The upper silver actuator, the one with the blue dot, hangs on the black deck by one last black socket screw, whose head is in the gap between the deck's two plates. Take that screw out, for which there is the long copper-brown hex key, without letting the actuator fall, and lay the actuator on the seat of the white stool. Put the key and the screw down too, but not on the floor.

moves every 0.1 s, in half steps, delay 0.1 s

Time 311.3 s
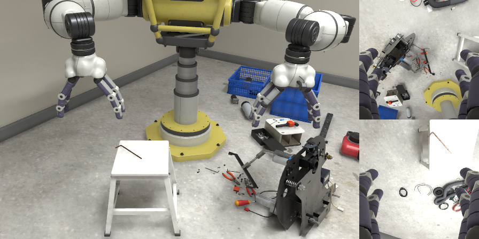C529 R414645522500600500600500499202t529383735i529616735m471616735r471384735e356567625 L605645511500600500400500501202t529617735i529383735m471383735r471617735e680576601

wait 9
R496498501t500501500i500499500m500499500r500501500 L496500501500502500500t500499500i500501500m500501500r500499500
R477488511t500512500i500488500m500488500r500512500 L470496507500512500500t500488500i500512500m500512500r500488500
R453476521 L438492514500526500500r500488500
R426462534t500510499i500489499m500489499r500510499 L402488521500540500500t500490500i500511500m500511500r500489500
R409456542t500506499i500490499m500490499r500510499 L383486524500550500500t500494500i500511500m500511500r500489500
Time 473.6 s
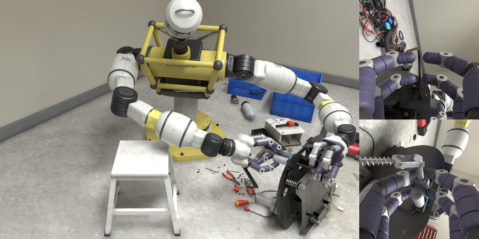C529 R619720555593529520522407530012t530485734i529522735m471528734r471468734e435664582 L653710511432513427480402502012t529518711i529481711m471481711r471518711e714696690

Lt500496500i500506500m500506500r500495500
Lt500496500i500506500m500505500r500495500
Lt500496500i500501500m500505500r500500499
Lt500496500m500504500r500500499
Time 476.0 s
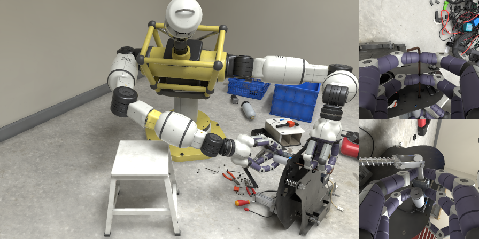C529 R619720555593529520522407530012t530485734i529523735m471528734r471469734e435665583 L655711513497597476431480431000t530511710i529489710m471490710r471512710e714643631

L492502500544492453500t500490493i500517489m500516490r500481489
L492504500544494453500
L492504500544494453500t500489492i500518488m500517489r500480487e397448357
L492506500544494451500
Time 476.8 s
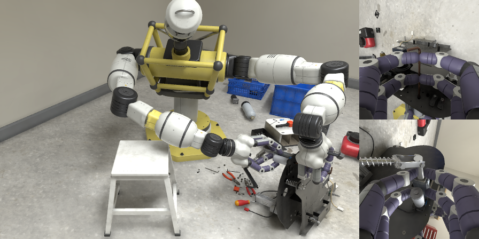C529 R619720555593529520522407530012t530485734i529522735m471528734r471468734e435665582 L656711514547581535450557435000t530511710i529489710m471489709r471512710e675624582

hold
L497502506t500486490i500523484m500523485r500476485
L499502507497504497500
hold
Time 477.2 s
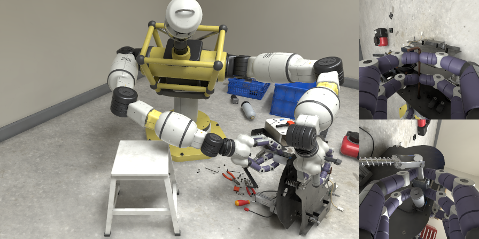C529 R619720555593529520522407530012t530485734i529522735m471528734r471468734e435664582 L656710514552576539454563438000t530511710i529489710m471490709r471512710e672621580

L497504506500502497500t500488492i500519487m500519488r500480488
L497504506501502496500t500496497i500508496m500508496r500492496
L497504506503502494500t500501500i500499500m500499500r500501500e486490491
Lt500503500i500497500m500497500r500503500
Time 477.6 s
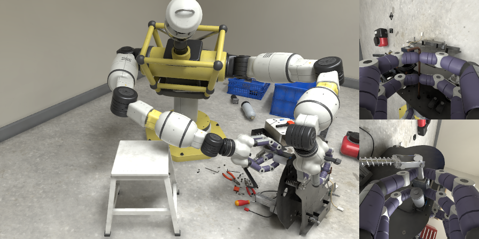C529 R619720555593529520522407530012t530485734i529522735m471528734r471468734e435664582 L656710514553575539455564438000t530511710i529489710m471489710r471512710e671622579

Lt500505500i500495500m500495500r500505500
Lt500508500i500491500m500491501r500508501
Lt500506500i500493500m500493501r500506501
hold
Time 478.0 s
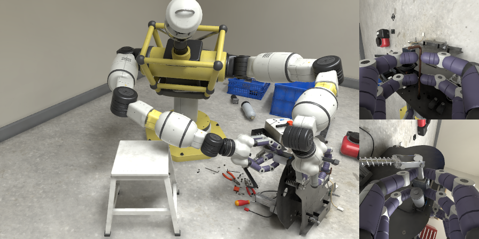C529 R619720555593529520522407530012t530485734i529522735m471528734r471468734e435664582 L655711515555574539455565439011t530519710i529482710m471482710r471518710e670620579

L503500500499500501500
L507506501486502514500
L510510504470506530500
L510506504460508540500
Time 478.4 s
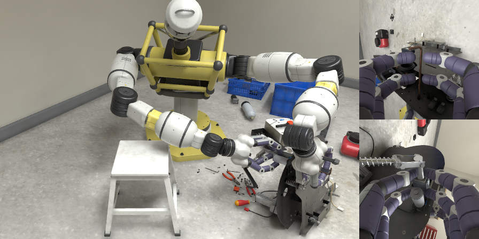C529 R619720555593529520522407530012t530485734i529522734m471528734r471468734e435664582 L656712514551579534451559436015t530520710i529480710m471480711r471520711e678620585

L506500503458510542500
L504498501459510544500
L504500501459508544500e606552629
L504500501460508542500e595556632
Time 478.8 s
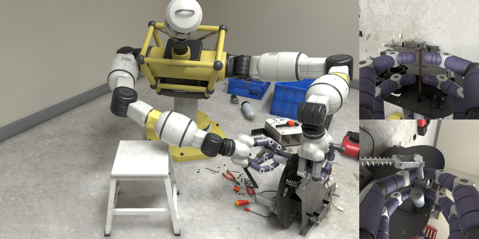C529 R619720555593529520523407530012t530485734i529522734m471528734r471468734e435664582 L656713513528596505435523428015t530520710i529480710m471480711r471520711e701628609

L503500503460508542500
L504500504460508542500
L504502504459508544500
L501502504459510544500
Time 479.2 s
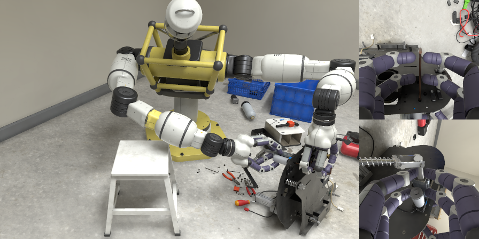C529 R619720555593529520523407530012t530485734i529522735m471528734r471468734e435664582 L655713513501598478429485431015t530520710i529480710m471480711r471520711e716643636

L503502503458510542500
L503502503456510544500e532582649
L506502503453510547500
L506500503450510549500
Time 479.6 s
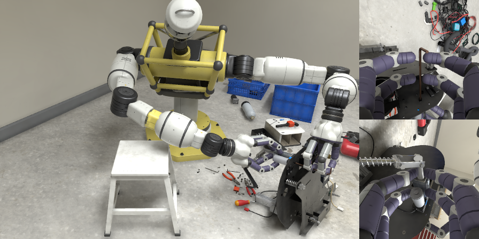C529 R619720555593529520522407530012t530485734i529522735m471528734r471468734e435664583 L653712512473584453434448445015t530520710i529480710m471480711r471520711e722659663

L507504504450510552500
L504502504449510551500
L508502503453508547500
L507502501458508542500e479596561
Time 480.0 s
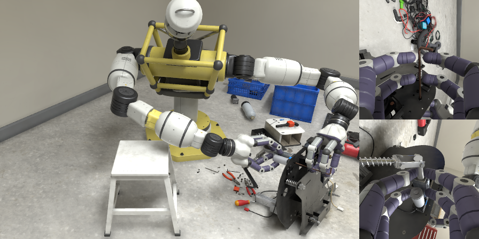C529 R619720555593529520523407530012t530485734i529522734m471528734r471468734e435664582 L653711511446551433454416473015t530520710i529480710m471480711r471520711e721674685

L506504500462508538500e475598537
L506506500466506534500e470602524
L504502499472504528500e470592513
L501502499483502517500
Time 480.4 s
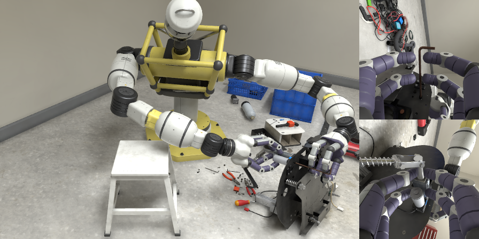C529 R619720555593529520523407530012t530485734i529522734m471528734r471468734e435664582 L653710511434519428475403497015t530520710i529480710m471480711r471520711e716693690

hold
L500498500
hold
Lt500494500i500505500m500505500r500495500
